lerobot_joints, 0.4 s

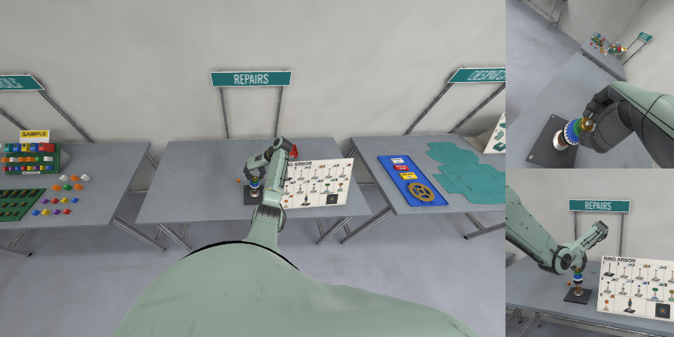R joints 33 35 68 38 -105 -88, 625 -208 193, 0 0 -100, 42 91 0, 29, tips 21 31 149, 31 79 150, 7 79 150, -14 51 68. Torso joints 839. Base. Head -18 51. Camera 103 -24 953, 60 -20 -78, -31 -95 0
{"j1.pos": 32.6, "j2.pos": 35.2, "j3.pos": 67.8, "j4.pos": 37.9, "j5.pos": -105.0, "j6.pos": -88.2, "grip.pos": 25, "thumb_x.pos": 20.7, "thumb_y.pos": 30.8, "thumb_z.pos": 148.5, "index_x.pos": 31.5, "index_y.pos": 79.1, "index_z.pos": 150.2, "middle_x.pos": 7.4, "middle_y.pos": 79.0, "middle_z.pos": 150.2, "ring_x.pos": -13.7, "ring_y.pos": 51.0, "ring_z.pos": 67.7, "t1.pos": 838.9, "forward.pos": 0.0, "left.pos": 0.0, "turn_left.pos": 0.0, "pan.pos": -18.1, "tilt.pos": 51.0}

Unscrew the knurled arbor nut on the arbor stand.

{"j1.pos": 32.1, "j2.pos": 22.5, "j3.pos": 89.1, "j4.pos": 30.5, "j5.pos": -89.8, "j6.pos": -52.1, "grip.pos": 30, "thumb_x.pos": 19.3, "thumb_y.pos": 29.6, "thumb_z.pos": 148.5, "index_x.pos": 30.6, "index_y.pos": 83.3, "index_z.pos": 150.3, "middle_x.pos": 7.4, "middle_y.pos": 81.8, "middle_z.pos": 150.2, "ring_x.pos": -13.7, "ring_y.pos": 48.7, "ring_z.pos": 78.6, "t1.pos": 839.0, "forward.pos": -0.2, "left.pos": 0.0, "turn_left.pos": 0.0, "pan.pos": -18.1, "tilt.pos": 51.0}
